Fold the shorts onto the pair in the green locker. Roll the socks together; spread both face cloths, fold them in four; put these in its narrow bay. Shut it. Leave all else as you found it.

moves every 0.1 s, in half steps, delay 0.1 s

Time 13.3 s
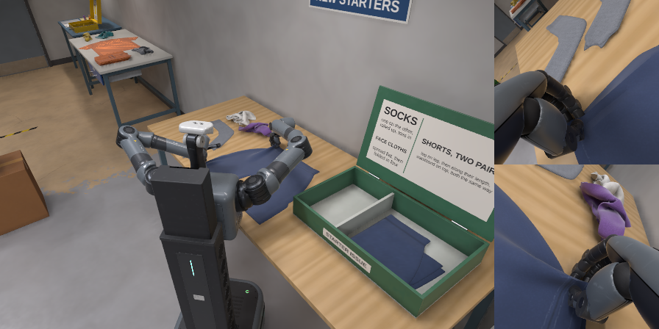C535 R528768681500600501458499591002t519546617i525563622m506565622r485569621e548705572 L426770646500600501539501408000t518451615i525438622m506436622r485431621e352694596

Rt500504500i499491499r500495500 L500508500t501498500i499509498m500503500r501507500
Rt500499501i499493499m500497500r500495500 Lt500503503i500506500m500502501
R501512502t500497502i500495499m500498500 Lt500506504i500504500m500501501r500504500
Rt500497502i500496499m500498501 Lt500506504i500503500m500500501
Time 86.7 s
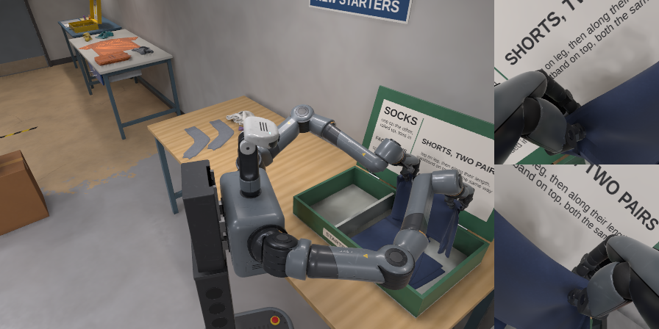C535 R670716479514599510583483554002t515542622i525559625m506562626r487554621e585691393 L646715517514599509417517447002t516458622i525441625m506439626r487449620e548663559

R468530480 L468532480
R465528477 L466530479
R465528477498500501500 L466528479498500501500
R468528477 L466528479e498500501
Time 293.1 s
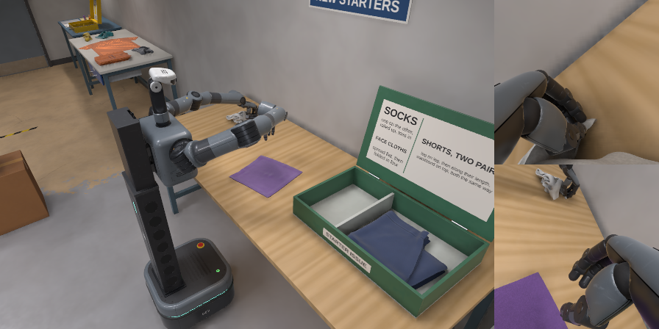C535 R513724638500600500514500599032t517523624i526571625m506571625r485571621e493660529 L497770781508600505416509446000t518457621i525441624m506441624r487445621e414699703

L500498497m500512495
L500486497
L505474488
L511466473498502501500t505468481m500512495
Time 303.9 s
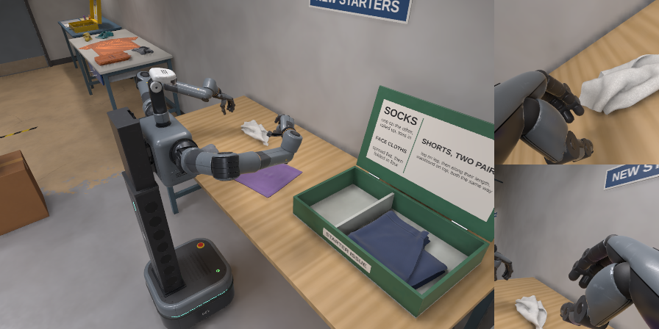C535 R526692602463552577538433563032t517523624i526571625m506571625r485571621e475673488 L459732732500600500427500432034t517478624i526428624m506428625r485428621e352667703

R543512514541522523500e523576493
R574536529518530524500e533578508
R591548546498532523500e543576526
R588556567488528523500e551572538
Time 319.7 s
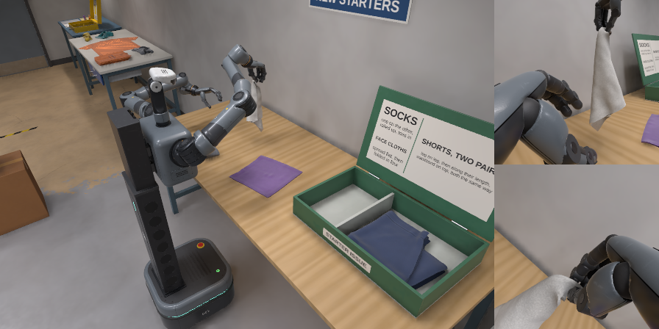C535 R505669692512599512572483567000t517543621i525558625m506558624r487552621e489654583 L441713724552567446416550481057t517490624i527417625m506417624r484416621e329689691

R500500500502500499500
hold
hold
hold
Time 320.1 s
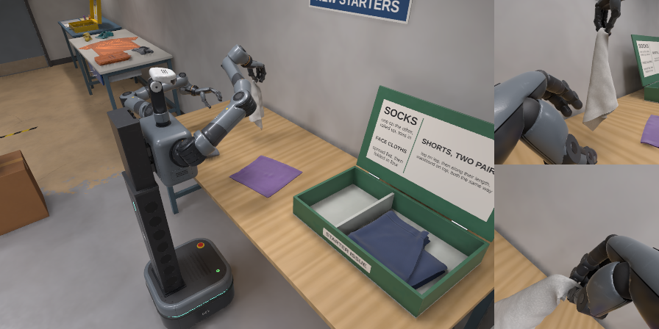C535 R505669693512598512572483567000t517543621i525558625m506558624r487552621e490654583 L441713724552567446416550481057t517490624i527417625m506417624r484416621e329689691

hold
hold
hold
hold
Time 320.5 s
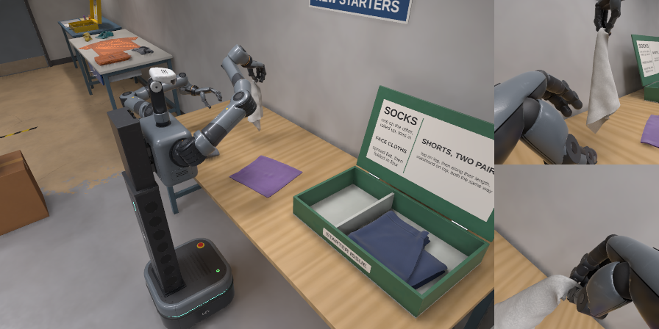C535 R505669693512598512572483567000t517543621i525558625m506558624r487552621e490654583 L441713724552567446415550481057t517490624i527417625m506417624r484416621e329689691

hold
hold
hold
hold
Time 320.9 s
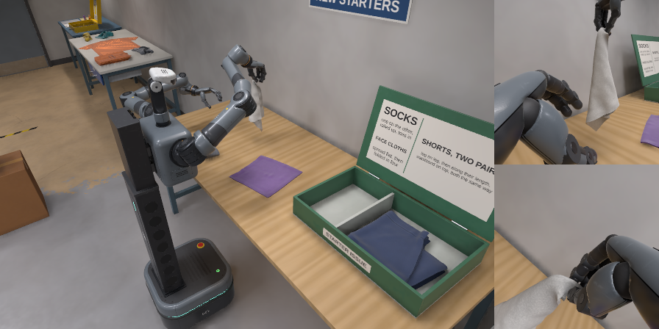C535 R505669693512598512572483567000t517543621i525558625m506558624r487552621e490654583 L441713724551567446415550481057t517490624i527417625m506417624r484416621e329689691

hold
hold
hold
hold
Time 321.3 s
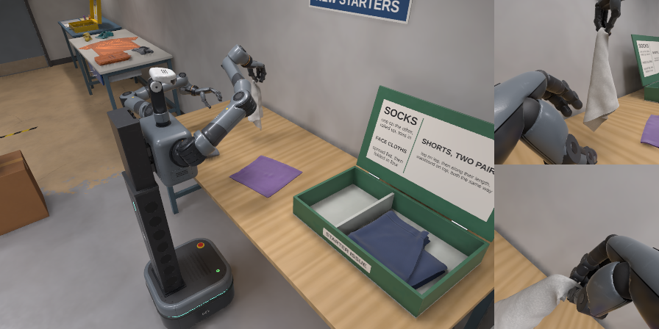C535 R505669693512598512572483567000t517543621i525558625m506558624r487552621e490654583 L441713724551567446415550481057t517490624i527417625m506417624r484416621e329689691

hold
hold
hold
hold
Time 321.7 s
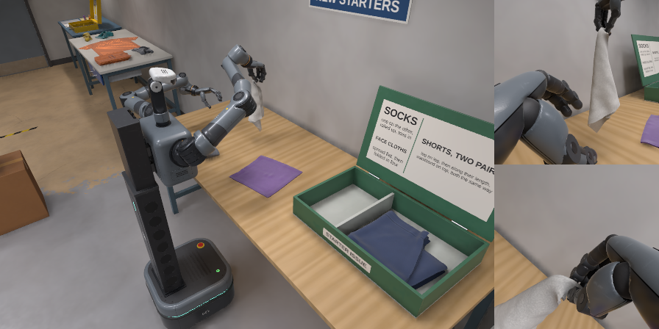C535 R505669693512598512572483567000t517543621i525558625m506558624r487552621e490654583 L441713724551567446415550481057t517490624i527417625m506417624r484416621e329689691

hold
hold
hold
hold
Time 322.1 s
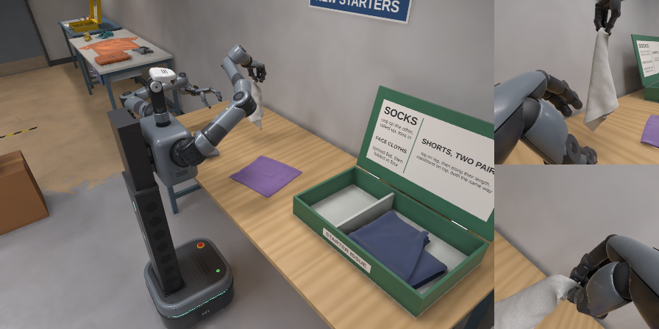C535 R505669693512598512572483567000t517543621i525558625m506558624r487552621e490654583 L441713724551567446415550481057t517490624i527417625m506417624r484416621e329689691

hold
hold
hold
hold
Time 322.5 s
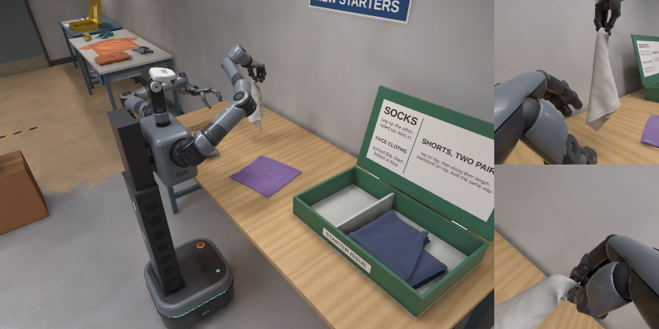C535 R505669693512598512572483567000t517543621i525558625m506558624r487552621e490654583 L441713724551567446415550481057t517490624i527417625m506417624r484416621e329689691

R500498497500492500500e504496492 L500498500
R500498497502484499500e510498484 L498498501501500502500
R502498496503476497500 L498498501503500503500
R500500497504470499500r500499500 L498498501504498505500t500499500r500501500
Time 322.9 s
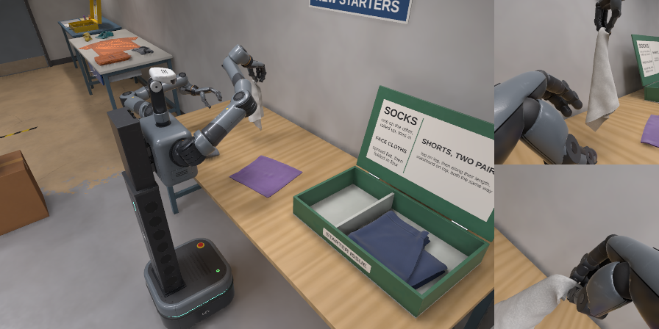C535 R505668692512598514566482572000t517543621i525558625m506558624r487552621e492654580 L440713724551567446415549481057t517490624i527417625m506417624r484416621e329689691

R503498497504466499500 L500498503504498505500i500501500m500501500
R502498499504466499500 L500498503504500505500i500499500m500500501
R502498499504466499500 L500498503504500505500i500501500m500501500
R500500497506466498500 L500500503504498505500i500502500m500501500r500501500
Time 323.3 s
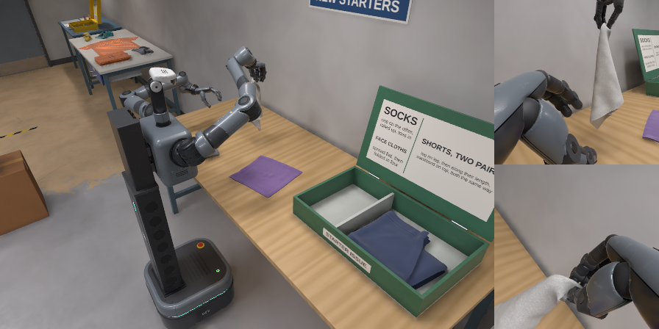C535 R505668692510598519547479586000t517543621i525558625m506558624r487551621e496658576 L440712725549570449414547482056t517489624i527417625m506417625r484417621e329687691

R502500496507466499500 L500500503504498505500t500496500
R500498497504466499500 L500498503504500505500t500499500m500501500r500501500
R502498499504466499500 L501498504504500505500
R503500500504466499500e507514496 L500500506504498505500t500500499r500501500
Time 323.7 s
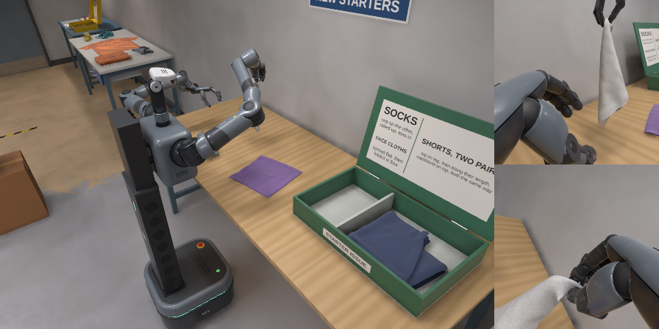C535 R505668692506597524523475594000t517544621i525558625m506558624r487551621e499662573 L440712726547573451412545483053t517487624i527419625m506418625r484418621e329686691

R502500499504466499500 L500500506504498505500t500501500m500501500
R502500499504466499500 L500498503504500505500t500499500r500501500
R502502499504466502500 L500498503505500506500i500501500m500501500
R504504502504466502500 L501498504505500506500t500499500i500500499r500501500
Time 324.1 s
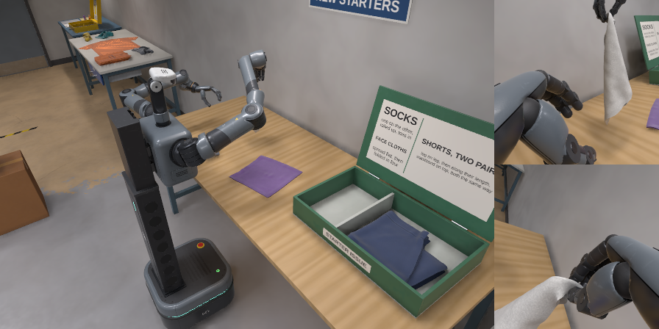C535 R505668692500596528499472596000t517544621i525558625m506558624r487551621e500666574 L440712727545576453411542483052t517487623i527419625m506419625r484419621e329685691

R504506505504466502500 L500500506504500505500t500496500i500502500m500502500
R505508503503466503500 L500502506504500505500t501500500i500501500m500501500r500501500
R505508503501466502500 L500502506505500506500t500496500i500503500m500502500
R504510505503466500500 L502500506505500506500t500501500i500501500m500501500r500501500
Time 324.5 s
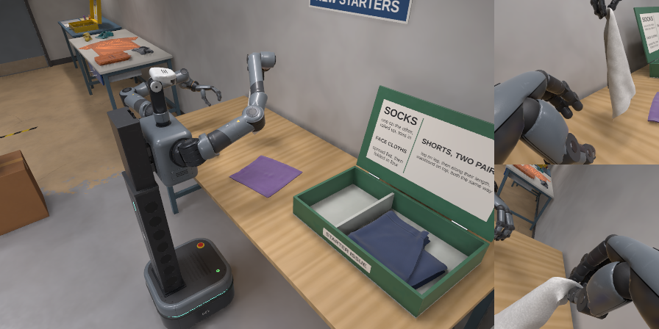C535 R506670693491595529475470592000t517544621i525558625m506558625r487551621e498670580 L440713728542580456409539485049t517485624i527420625m506420625r484420621e330683692

R504512505504466502500 L502500506504500505500
R504514505504466502500 L501502504504500505500t500501500r500501500
R504512505503472500500 L503502503504500505500r500501500
R503502503504478499500 L503502503504502505500
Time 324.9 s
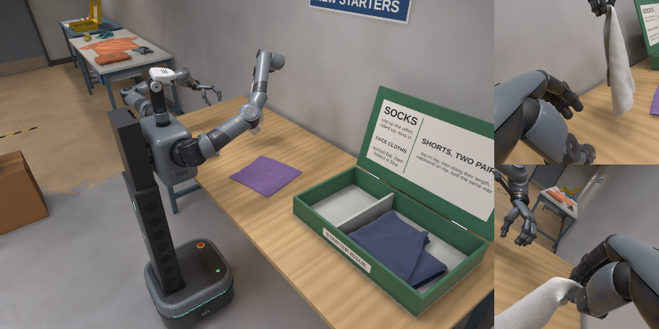C535 R507672694483594528454467582000t517544621i525558625m506558625r487551621e492669590 L440713729538583459408536486048t517485624i526421625m506421625r485421621e331682692

R504494502506482498500e447478552 L503500503
R497522500500484500500e449494554 L504500502505500503500t500499500i500501500m500501500r500502500
R488556502494484502500e475522532 L511502504511502509500t500494500i500504500m500502500
R490564503496488501500e513548502 L518506509512502514500t500497500i500503500m500503500r500503500e520478512
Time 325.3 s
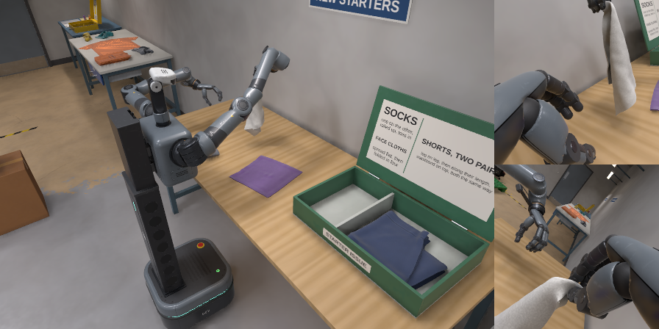C535 R506675694479594527443466575000t517544621i525558625m506558625r487551621e483669599 L441714730536585461407533488047t517485624i526422625m506422625r485422621e333679694

R494562500499494498500e543566479 L522506510513502515500t500493499i500504499m500503499
R491566492499496498500 L521506506514504514500t500501500i500501500m500501500
R477558485495498497500 L521504503513504510500t500498500i500502500m500501500r500501500
R468554480493500495500 L517504501512504508500t500501500i500500501r500501500
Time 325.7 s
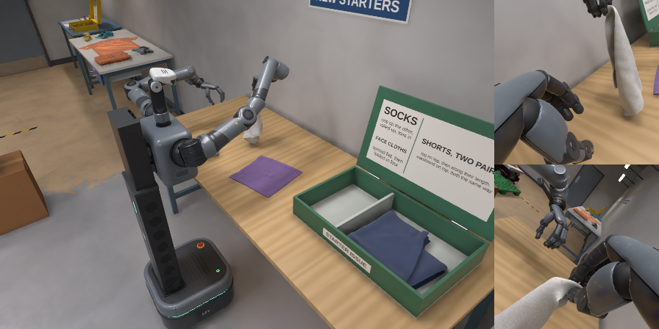C535 R504689694479595525439468572000t517544621i525558625m506558625r487551621e492684594 L445715732525592469403524493040t517480623i526425624m506424624r485424621e338675697

R461550478493500495500 L516506500509504508500t500497500i500501500r500502500
R460548474493498495500 L517506499509504508500t500500501i500501500m500501500
R461546473493498495500 L518506500509502508500t500498500i500503500
R461548473493500495500 L519506497511502507500t499500500i500501500m500501500r500501500
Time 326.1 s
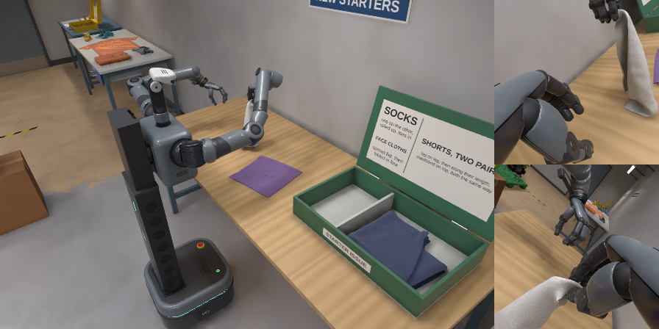C535 R496700689483597520437474574000t517544621i525558625m506558625r487551621e498698586 L449717733519595475402519498037t517479624i526426625m506425625r485426621e342671699

R460550474493502495500 L519508497510504505500t500500499m500502500r500501500
R461548473493502495500 L517508499508504506500t500499500i500501500m500500501r500502500
R461548473493500495500 L518510500508502506500t501495500i500503500m500501500
R464548470493502495500 L520510499507502505500t500500501i500501500
